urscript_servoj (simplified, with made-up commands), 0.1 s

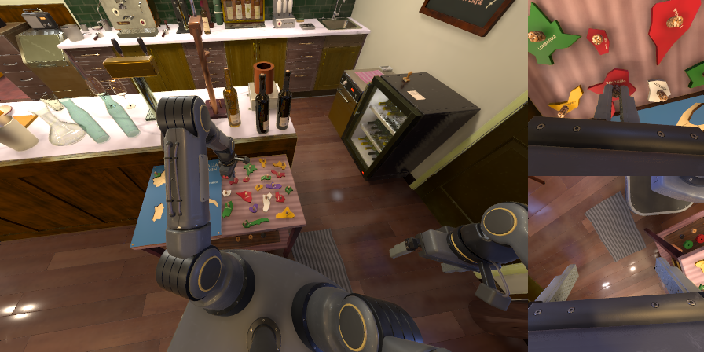R joints -5 -21 -16 126 -27 73 -2, 236 -330 287, 0 0 -100, 0 100 0, 110. L joints 1 48 -22 93 -4 36 80, 492 317 46, 0 0 -100, -100 -3 0, 10. Torso joints 494. Base. Camera 42 20 766, 56 16 -81, 28 -96 0
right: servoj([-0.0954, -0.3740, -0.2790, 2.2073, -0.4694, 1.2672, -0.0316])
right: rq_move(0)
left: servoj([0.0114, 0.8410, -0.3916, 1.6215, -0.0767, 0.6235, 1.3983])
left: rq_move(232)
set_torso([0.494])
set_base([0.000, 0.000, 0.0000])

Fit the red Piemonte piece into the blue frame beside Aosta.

right: servoj([-0.0952, -0.3729, -0.2796, 2.2092, -0.4699, 1.2642, -0.0310])
left: servoj([0.0613, 0.7691, -0.3566, 1.6229, -0.1341, 0.6773, 1.3169])
left: rq_move(241)
set_base([0.000, 0.000, -0.0002])
